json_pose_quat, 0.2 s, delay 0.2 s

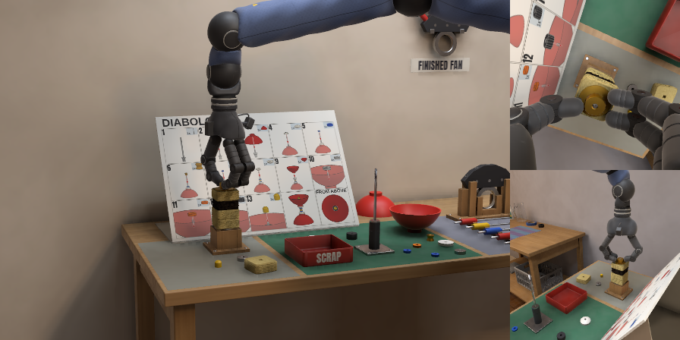R 950 1 151, 1 0 -100, -97 23 -1, 27, tips 0 -26 159, 15 24 160, -15 24 160. Camera -181 1271 487, 62 -76 -17, -77 -63 -1
{"arm": {"position": [0.950, 0.001, 0.151], "rotation": [0.002, -0.619, 0.785, -0.003], "gripper": 0.027, "thumb": [0.000, -0.026, 0.159], "index": [0.015, 0.024, 0.160], "middle": [-0.015, 0.024, 0.160]}}

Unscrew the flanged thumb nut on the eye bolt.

{"arm": {"position": [0.949, 0.002, 0.151], "rotation": [0.002, -0.257, 0.966, -0.003], "index": [0.015, 0.025, 0.160], "middle": [-0.015, 0.025, 0.160]}}
